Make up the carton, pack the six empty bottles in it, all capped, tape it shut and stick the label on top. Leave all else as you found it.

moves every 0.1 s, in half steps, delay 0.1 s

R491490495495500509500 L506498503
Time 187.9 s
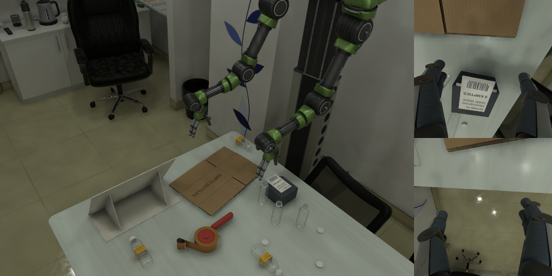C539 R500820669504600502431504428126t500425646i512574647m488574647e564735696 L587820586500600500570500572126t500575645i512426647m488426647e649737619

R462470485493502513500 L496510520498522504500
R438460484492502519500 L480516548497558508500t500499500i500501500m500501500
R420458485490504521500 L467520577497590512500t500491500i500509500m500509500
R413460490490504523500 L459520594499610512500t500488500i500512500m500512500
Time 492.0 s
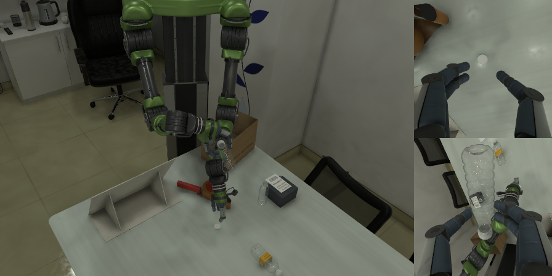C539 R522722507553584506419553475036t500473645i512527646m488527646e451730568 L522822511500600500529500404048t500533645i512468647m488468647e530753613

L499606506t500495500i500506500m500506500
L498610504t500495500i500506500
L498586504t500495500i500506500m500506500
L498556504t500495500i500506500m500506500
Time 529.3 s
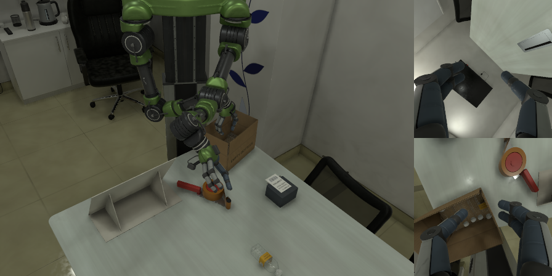C539 R532775607505599485414497450054t500464646i512535646m488535647e440759628 L523714451546547425537567565066t500542646i512459646m488459647e512699562

R491464400492530481500 L583544524481420574500
R491464400492530481500 L581544527479420572500
R489462401492530481500 L579548529478418570500
R489462401492528479500 L575550529478416568500
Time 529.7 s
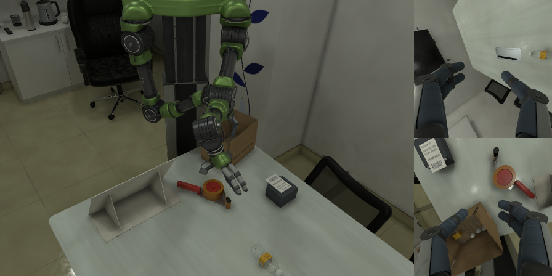C539 R530769590513597481406505465054t500464646i512535646m488535647e439759626 L536722455554560442478577559066t500542646i512459646m488459647e522698560

R489460401492528479500 L571552530480416568500
R487460403490528479500 L567554530480416568500
R487460403490528479500 L565558528482414566500
R485460403490528479500 L563560528484414566500
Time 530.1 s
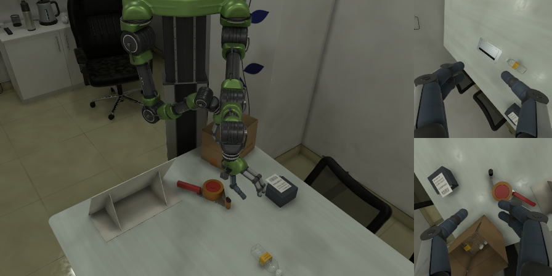C539 R528762572521594473403517481054t500464646i512535646m488535647e439759624 L549733460551577462424561523066t500542646i512459646m488459647e533702560

R485458403490526479500 L561560528484414566500
R485458405490526479500 L559562529484414566500
R485458405490526479500 L559562529486412566500
R485458405490526479500 L561560528486412566500
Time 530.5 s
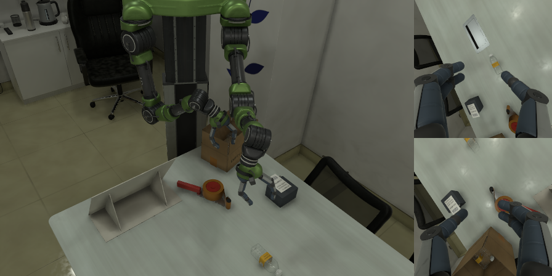C539 R526755555528589465404528494054t500464646i512535646m488535647e439759622 L558744464534591477407529477066t500542646i512459646m488459647e544709564

R485456403490524479500 L563558530486412568500
R488464419490520483500 L553546525487428555500
R491476449 L534528519491454537500
hold
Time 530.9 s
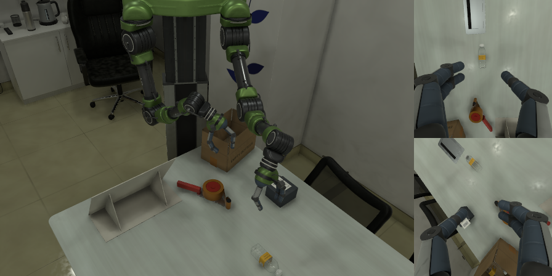C539 R525750543531585459407535503054t500464646i512535646m488535647e441758618 L566751468516597481417502444066t500542646i512459646m488459647e553717571

hold
hold
hold
R498500502 L498500502
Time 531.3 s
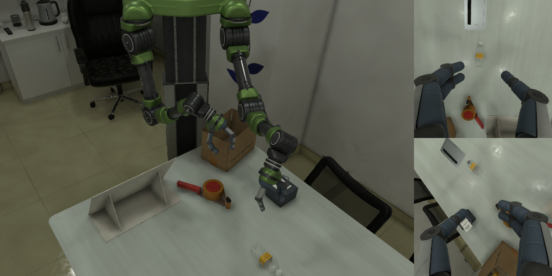C539 R524750542531585458407536503054t500464646i512535646m488535647e441758618 L566751468514597480419500441066t500542646i512459646m488459647e553718571

R500504502 L498504502
R500512502e500514500 L498512502e500510498
R498524502e500526498 L498522502e500522498
R498536502e502540498 L498536502e500536496
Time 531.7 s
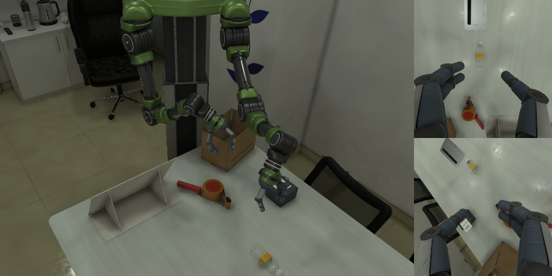C539 R525752543531585458407536503054t500464646i512535646m488535647e441759618 L566753468514597480419500441066t500542646i512459646m488459647e553720571

R498546502e500548498 L498546502e500544498
R498558502e498554502 L498558502e500550498
R498566502e494556505 L498564502e500556500
R498564502e496556502 L498562502e500556500
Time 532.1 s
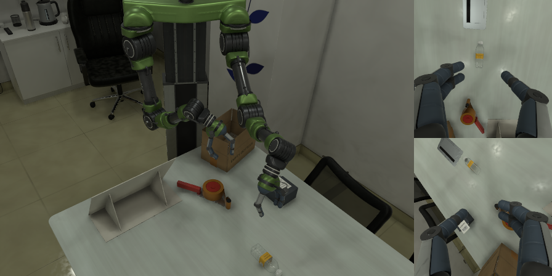C539 R525761543531585458407536503054t500464646i512535646m488535647e440768618 L566762468514597480419500441066t500542646i512459646m488459647e553728571

R498558502e498556500 L498556502e500554498
R498554502e500556498 L498552502e500552498
R498554502e500556498 L498554502e500552498
R498554502e500556500 L498554502e500554498
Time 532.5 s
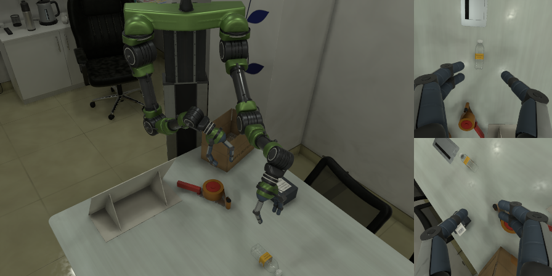C539 R525771543531585458407536503054t500464646i512535646m488535647e440777618 L566773468514597480419500441066t500542646i512459646m488459647e553737571

R498552502e502556498 L498554502e500554498
R498554502e502556498 L498554502e500554498
R498552502e502556498 L498552502e500554498
R498556500e500556498 L498554502e500554498
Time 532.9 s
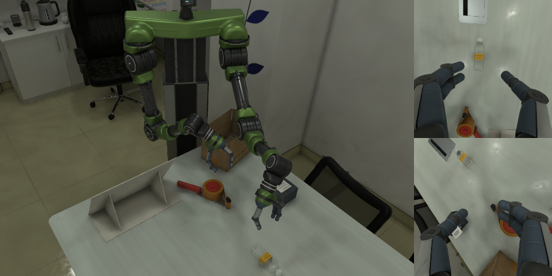C539 R524779543531585458407536503054t500464646i512535646m488535647e440786618 L566781468514597480419500441066t500542646i512459646m488459647e553746571

R498556500e500556500 L498554502e500554498
R498554500e500556498 L498554502e500554498
R498554502e500556500 L498554502e500554498
R498554502e500556500 L498554502e500554498
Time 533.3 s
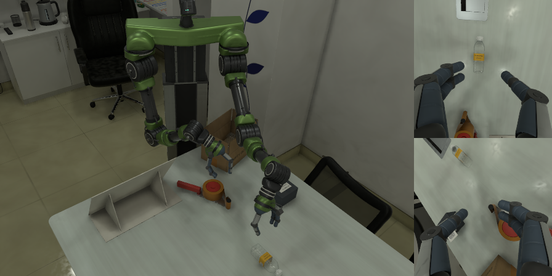C539 R524789542531585458407536503054t500464646i512535646m488535647e440795618 L566791468514597480419500441066t500542646i512459646m488459647e553755571

R498554502e500556500 L498552502e500554498
R500556502e500556500 L498554502e500554498
R500554502e502556498 L498552502e500554498
R500556502e500556500 L498554502e500554498
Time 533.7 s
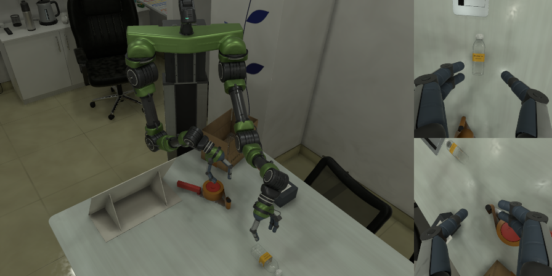C539 R525798543531585457407536503054t500464646i512535646m488535647e440804618 L566799468514597480419500441066t500542646i512459646m488459647e553764571

R498554502e500556500 L498554502e500554498
R498554502e500556500 L498554502e500554498
R498552502e502556498 L498552502e500554498
R498546502e504556496 L498544502e500552496
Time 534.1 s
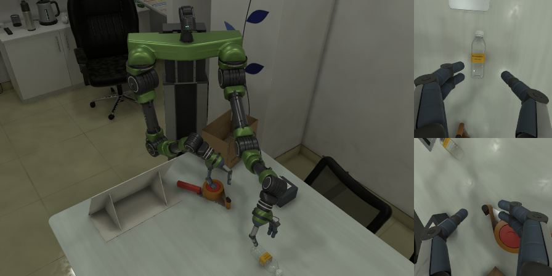C539 R525808543531585458407536503054t500464646i512535646m488535647e440813618 L566809468514597480419500441066t500542646i512459646m488459647e553773571

R498536500e505548493 L498534502e500544496
R498522500e504534496 L498522502e500530496
hold
R498504502
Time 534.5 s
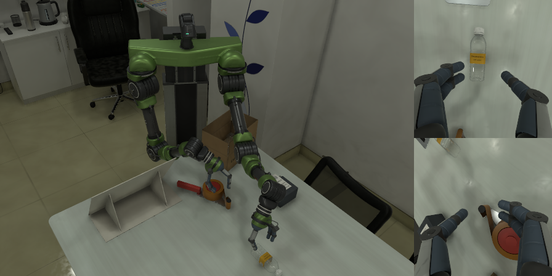C539 R525811542531585457407536503054t500464646i512535646m488535647e441819618 L566813468514597480419500441066t500542646i512459646m488459647e553780571

hold
hold
L510530501
L518562498500498498500
L526588498
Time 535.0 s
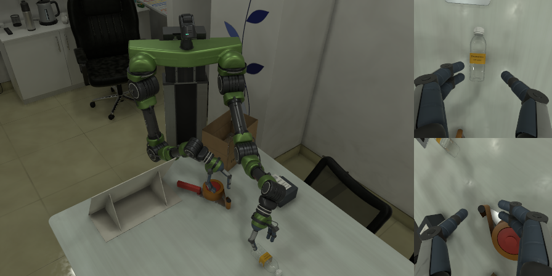C539 R524811542531585458407536503054t500464646i512535646m488535647e441819618 L567815468514597480419500441066t500542646i512459646m488459647e554780571

L526598498t500496500i500504500m500504500
L520598498t500495500i500505500m500505500
L512596501t500495500i500505500m500505500
L506574501t500495500i500505500m500505500
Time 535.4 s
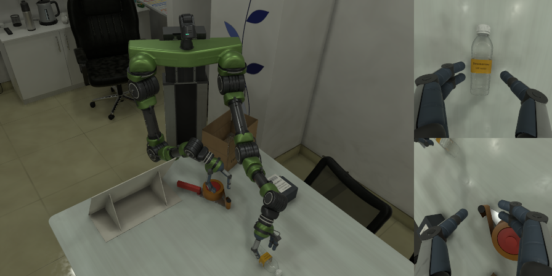C539 R525812542531585458407536503054t500464646i512535646m488535647e441819618 L571832467515597481419500441057t500538646i512463646m488463647e555780572

L502550504t500495500i500505500m500505500
L500524502t500495500i500505500m500505500
Lt500495500i500505500m500505500
Lt500495500i500505500m500505500
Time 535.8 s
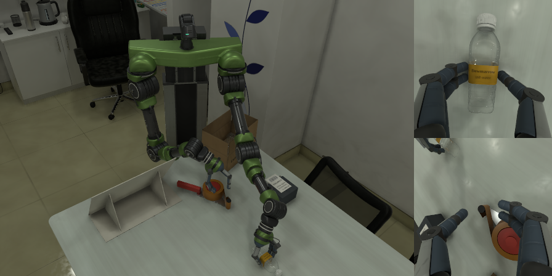C539 R524812542531585458407536503054t500464646i512535646m488535647e441820618 L571839467515597481419501441047t500532646i512468646m488468647e555780572

Lt500494500i500505500m500505500
Lt500498500i500501500m500501500
Lt500495498i500503499m500503499
Lt500491497i500506498m500506498
Lt500490497i500508498m500508498
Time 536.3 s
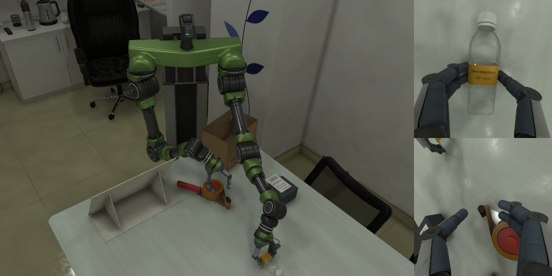C539 R524812542531585458407536503054t500464646i512535646m488535647e441820618 L571839467515597481419500441042t500529645i512470646m488470647e555780572

hold
Lt500491498i500508499m500508499
L498490502
L496476504500498500500
L496452504
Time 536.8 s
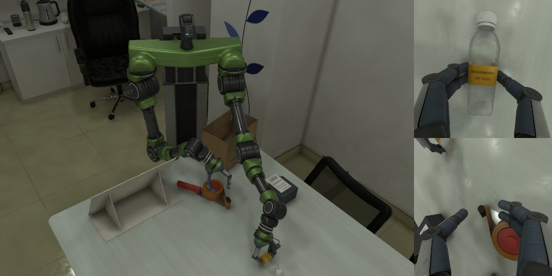C539 R524812542531585458407536503054t500464646i512535646m488535647e441820618 L571839467515597481419500441040t500528645i512471646m488471647e555780572

L496426504
L498424502
L498446502
L498474502
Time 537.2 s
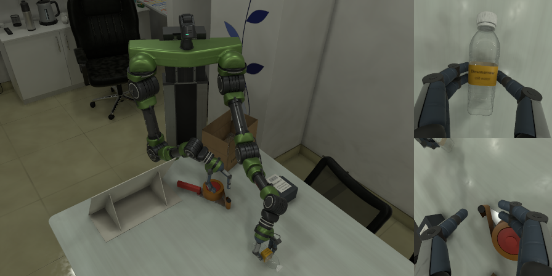C539 R524812542531585458407536503054t500464646i512535646m488535647e441820618 L571829467515597481420500440040t500528645i512471646m488471647e555781572

L498490502500500502500
hold
hold
hold
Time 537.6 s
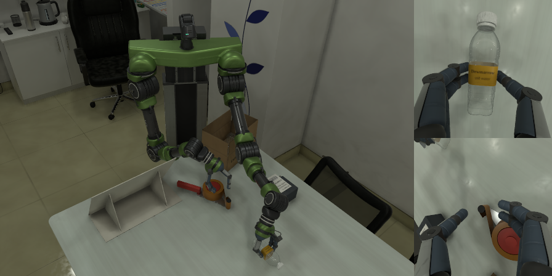C539 R524812542531585458407536503054t500464646i512535646m488535647e441820618 L571827467514597481420500440040t500528645i512471646m488471647e555780572

hold
R498494502 L498494502
R498488502e500490500 L498488502e500486498
R498476502e500478500 L498476502e500474498
R498466502e498466500 L498466502e500462498
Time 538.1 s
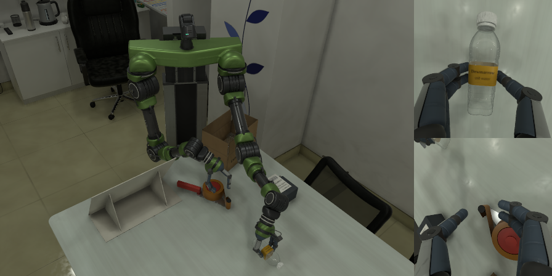C539 R524810542531585458407536503054t500464646i512535646m488535647e441818618 L571825467514597481420500440040t500528645i512471646m488471647e555779572

R498458502e498456500 L498456502e500454498
R498448502e500450500 L498448502e500446498
R498440502e502444498 L498438502e500440496
R498430502e505442493 L498430502e500438496
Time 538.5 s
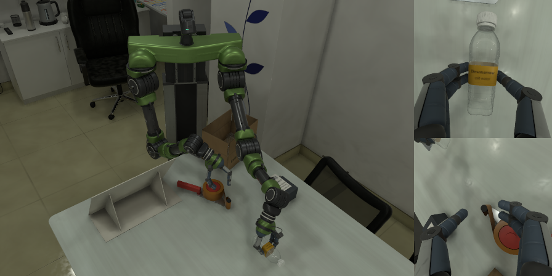C539 R524804543531585458407536503054t500464646i512535646m488535647e441811618 L571819467514597481420500440040t500528645i512471646m488471647e555772572

R498434502e504442496 L498432502e500438496
R500436502e504442496 L498434502e500438496
R500440500e502442498 L498440502e500438498
R500442500e500442498 L498440502e500438498
